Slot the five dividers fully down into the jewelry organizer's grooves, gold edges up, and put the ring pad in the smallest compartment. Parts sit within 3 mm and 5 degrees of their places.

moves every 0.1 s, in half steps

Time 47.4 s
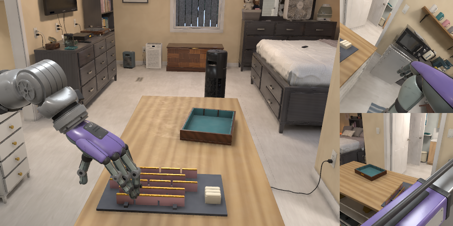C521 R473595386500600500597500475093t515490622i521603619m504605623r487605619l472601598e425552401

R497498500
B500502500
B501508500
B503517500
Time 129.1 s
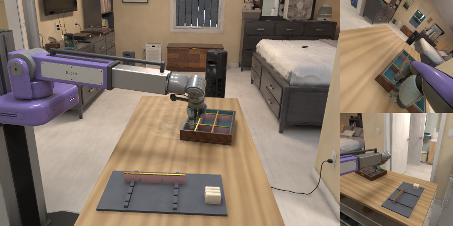C521 R527638559499600501514499599017t514531622i524564623m507563623r492531578l481532570e503586537

R447498388499496498500
R448498389
R448500389498496501500
R447500388
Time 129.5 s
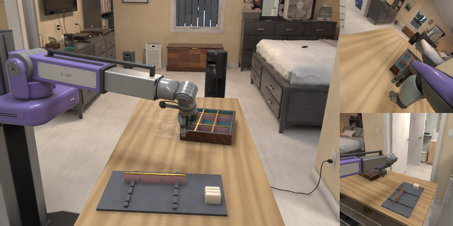C521 R517638539500600501513499599017t514531622i524564623m507563623r492531578l481532570e494586519

R447500388498496501500
R447498391
R447498391
R448498389498496501500
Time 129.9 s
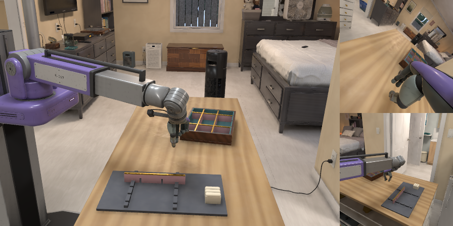C521 R507638518500600501511499599017t514531622i524564623m507563623r492531578l481532570e486586502

R448500389
R450502391500496500500
R453506399
R457508408498496501500
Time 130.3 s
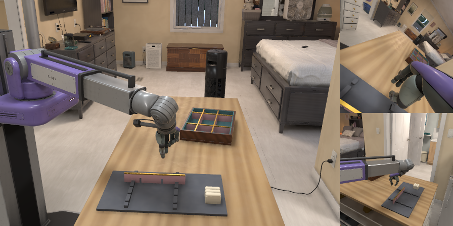C521 R497638498500600501509499600017t514531622i524564623m507563623r492531578l481532570e479586484

R463510423
R470514438497498500500
R479516456
R486516473
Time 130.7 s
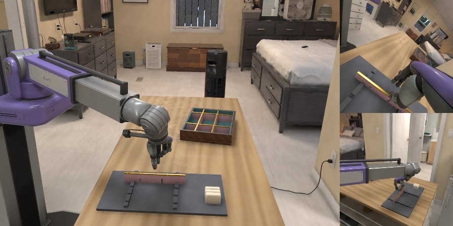C521 R491641485500600500508500600017t514531622i524564623m507563623r492531578l481532570e474589474

R494514487
R497508495
hold
hold
hold
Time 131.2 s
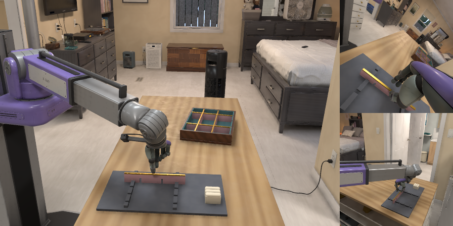C521 R491643484500600500508500600017t514531622i524564623m507563623r492531578l481532570e474590472

hold
hold
R500500503
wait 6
R498514501
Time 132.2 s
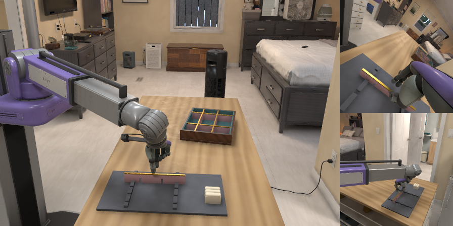C521 R491643484500600500508500600017t514531622i524564623m507563623r492531578l481532570e474590473

R498530501
R498538501
R500532500t501503500i500497500m500498500
R498524501t501506500i500494499m500495500
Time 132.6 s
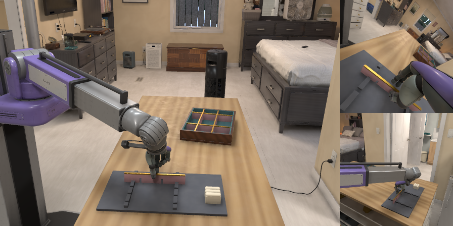C521 R491649484500600500508500600016t515532622i524563623m507563623r492531578l481532570e474596473

R500516500i500494499m500495500
Rt500505500i500495499m500494500
Rt500504500i500495499m500494500
R497498500t500505500i500495499m500494500
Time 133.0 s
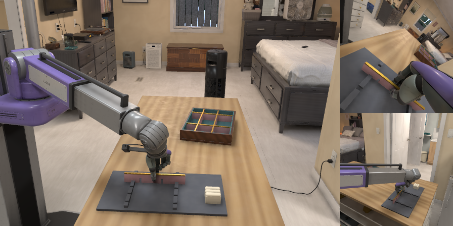C521 R491652484500600500508500600003t515538622i524556622m507556623r492531578l481532570e474598473

Rt500504499i499498500m499498499
Rt501512495i499496499m499495497r500500497l501499498
Rt502520490i498493498m499492495r500499496l502499496
Rt503521489i498491497m499490494r500499496
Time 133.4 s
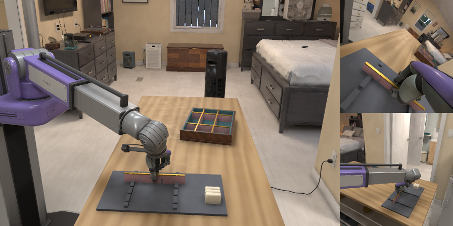C521 R491652484500600500508500600001t515539622i524555621m506555623r492531576l482532569e474598473

R498498501t503521490i498490496m499489494r500499496l502500496
Rm499489495r500499496l501500496
Rr500499496l501499496
Rr500499496l501499496
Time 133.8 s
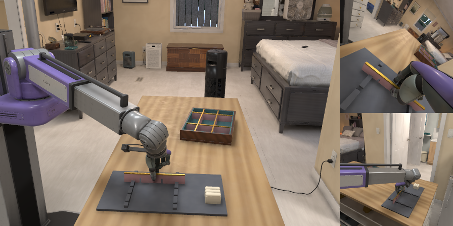C521 R491652484500600500508500600000t515540622i524554621m506554623r492529571l483531563e474597473

R498490501t502518492i497492497m500491495r500499496l501500496
R498476501t502515494i498493498m500492497r500499496
R502456506t502514495i498494498m500493497r500499496l500500498
R508438514t501512495i499494498r500500496l500500498
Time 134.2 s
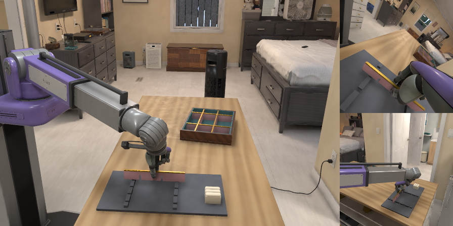C521 R491648484500600500508500600000t515539622i524555621m507555623r492528567l483531558e474594473

R517434537t501512495m499494497
R532440566500502500500t501512495i499495498r500500497
R543456592502504499500t501511496i499496499r500501497
R552470605502504499500
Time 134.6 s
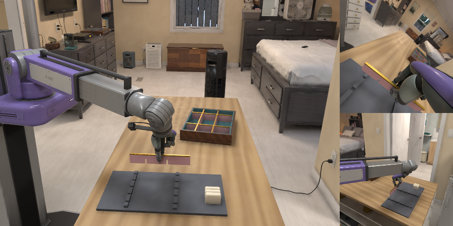C521 R495638493500600499508501600001t515539622i524554621m506554623r492528565l483531556e478585482

R554484611502504499500m500495498
R555492613500506500500t501511496
R554496614
R554498611502506499500
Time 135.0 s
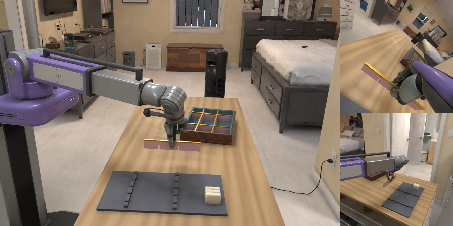C521 R506635513500600499511501599001t515539622i524554621m506555623r492529564l483531556e486583500

R555498613
R555498613502506499500i499497499
R554498611
R554498611502506499500
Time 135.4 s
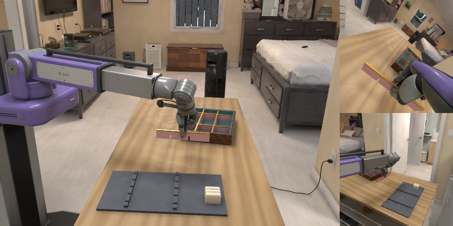C521 R518635537499600499515501599001t515539622i523555621m506555623r492529564l483531556e495583518

R554498611502506499500
R554498611502506499500
R555498613502504499500
R555500613502504499500
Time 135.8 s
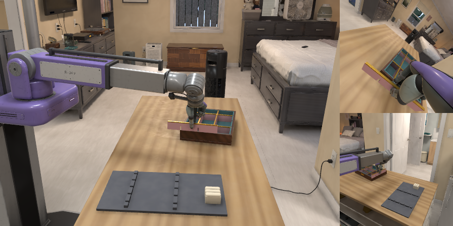C521 R529635558499600500518501598001t515539622i523555621m506555623r492529564l483531556e504583536

R554500611500506497500
R554498611500506497500
R555498608502506499500
R554498607502504499500
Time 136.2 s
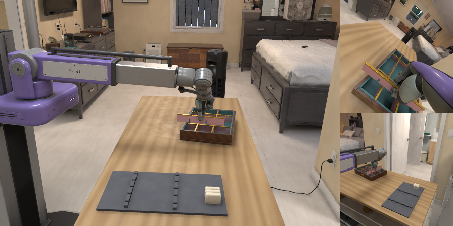C521 R540635579499600499521501598001t515539622i523555621m506555623r492529564l483531556e513583554

R550500602502504499500
R546502595500504497500
R540502580500504497500
R534504565502504499500
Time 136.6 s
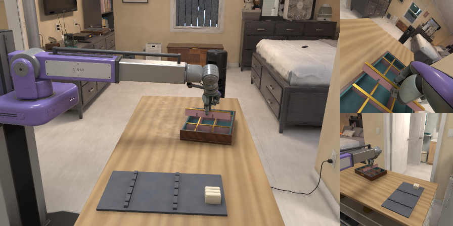C521 R549636597499600499523501597001t515539622i523555621m506555623r492529564l483531556e521584569

R524504547
R516506533502502499500
R507506517
R502508506
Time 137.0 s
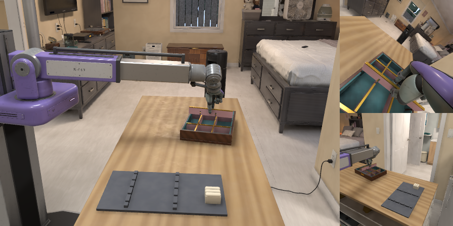C521 R553637604499600500525500597001t515539622i523555621m506555623r492529564l483531556e525585575

R500506500
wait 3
R497498500
hold
R496498498
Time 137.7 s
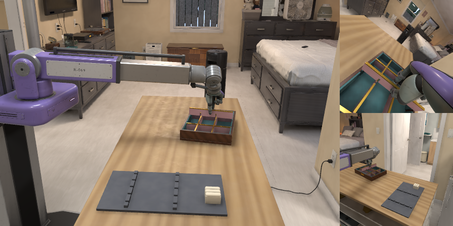C521 R553638605500600500525500597001t515539622i523555621m506555623r492529564l483531556e525586576

hold
hold
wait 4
R496504498
R495510496501498502500
